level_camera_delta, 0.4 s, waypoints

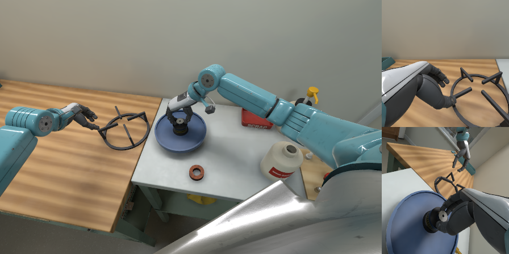R -40 513 430, 1 100 1, -100 1 10, 25, tips 14 27 123, 24 67 125, 6 67 125. L -355 494 408, 36 91 22, 51 0 -86, 37, tips 15 -21 124, 21 -72 125, 4 -73 125. Base. Head -28 52. Camera 607, 0 79 62, 100 0 0

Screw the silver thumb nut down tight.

R499499500499422501497t501502501i500499501m500500501 L500500500500500500499t500501500i500500500m500500500 B500500500
